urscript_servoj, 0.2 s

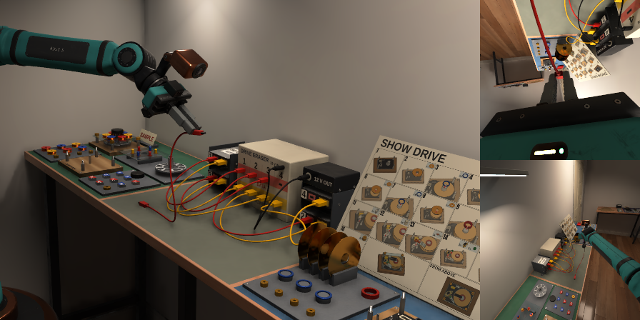R joints 70 -4 97 -22 37 28, 262 -700 271, 5 -80 -59, 100 6 0, 13. Camera -761 -1619 576, 77 58 -27, 61 -79 3
servoj([1.2216, -0.0723, 1.6905, -0.3862, 0.6419, 0.4870])
rq_move(224)

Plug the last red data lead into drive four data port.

servoj([1.2750, 0.0077, 1.6899, -0.3643, 0.5717, 0.4675])
rq_move(254)
